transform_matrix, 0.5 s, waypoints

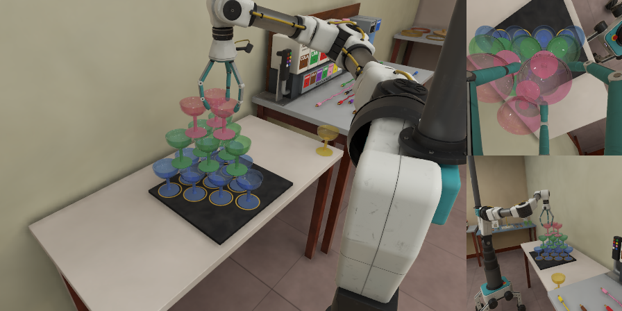R 514 -398 355, 0 0 -100, -25 97 0, 86, tips 0 -49 199, 43 25 199, -43 25 199. Base. Camera 64 422 771, 38 -75 -55, -89 -45 0
matrix: -0.968 -0.251 -0.001 0.514 -0.251 0.968 0.000 -0.398 0.001 0.001 -1.000 0.355; gripper: 0.086; thumb: 0.000 -0.049 0.199; index: 0.043 0.025 0.199; middle: -0.043 0.025 0.199
base: 0.000 0.000 0.000

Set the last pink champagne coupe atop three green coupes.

matrix: -0.968 -0.250 0.002 0.514 -0.250 0.968 0.004 -0.398 -0.003 0.003 -1.000 0.349; gripper: 0.072; thumb: 0.000 -0.046 0.199; index: 0.038 0.022 0.199; middle: -0.039 0.022 0.199
base: -0.001 0.000 0.000
